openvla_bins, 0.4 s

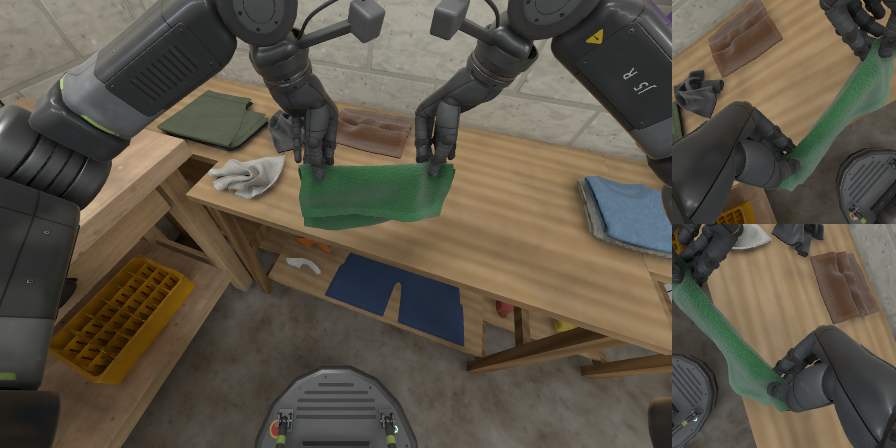R 153 -96 403, 1 87 50, -35 -46 81, 3, tips 19 33 125, 23 53 126, 4 50 125, -13 47 122, -28 49 109. L -23 -91 400, 1 86 50, -33 48 -81, 2, tips 18 -33 125, 23 -51 126, 4 -48 126, -12 -47 122, -27 -49 109. Base. Head 0 46. Camera 1272, 0 -59 -81

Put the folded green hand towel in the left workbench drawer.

128 129 127 128 128 128 0 128 128 128 128 128 128 128 128 128 128 128 128 128 128 128 128 129 127 128 128 128 0 128 128 128 128 128 128 128 128 128 128 128 128 128 128 128 63 115 174 128 128
